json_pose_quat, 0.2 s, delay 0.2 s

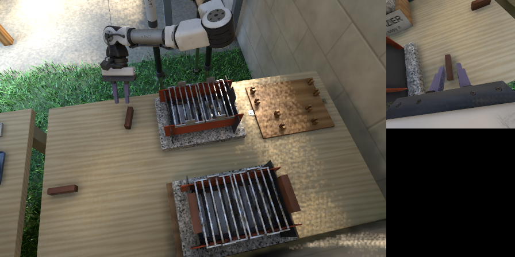R 620 -320 83, 70 -12 -71, -17 -99 0, 28. Base. Camera 1128 -167 824, -42 11 -90, 19 98 3
{"arm": {"position": [0.620, -0.320, 0.083], "rotation": [0.033, 0.920, -0.078, 0.382], "gripper": 0.028}, "base": [0.000, 0.000, 0.000]}

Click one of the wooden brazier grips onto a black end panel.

{"arm": {"position": [0.617, -0.327, 0.076], "rotation": [0.035, 0.920, -0.079, 0.382]}}
